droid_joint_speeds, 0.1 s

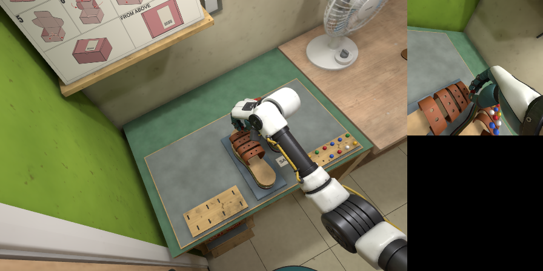R joints 49 5 62 18 -74 -21, 681 -232 146, 4 2 -100, 94 33 5, 5, tips 15 35 124, 24 55 125, 7 56 125, -10 42 59, -22 40 54. Torso joints 451. Base. Camera 338 22 896, 47 -16 -87, -58 -79 -17

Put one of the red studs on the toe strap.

[0.00, -0.01, -0.18, 0.01, 0.18, -0.05, 1.00, 0.000, 0.000, 0.000, 0.000, 0.000, 0.000, 0.000, 0.000, 0.000, 0.000, 0.000, 0.000, 0.000, 0.000, 0.000, 0.000, 0.000, 0.000, 0.00]
